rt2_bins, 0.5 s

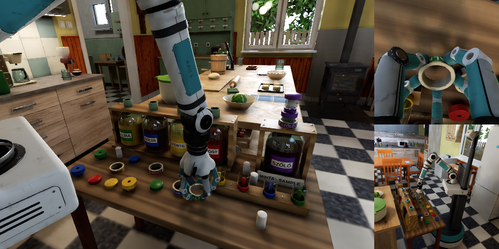R 496 -50 37, 0 0 -100, 37 93 0, 49, tips 0 -32 146, 30 -11 145, 19 27 146, -18 27 145, -32 -9 145. Base. Camera 117 -390 491, 65 65 -40, 69 -72 -3

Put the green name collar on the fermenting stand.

0 129 200 183 127 128 117 199 128 128 129 128 128 128 128 128 128 128 128 128 128 127 129 128 128 128
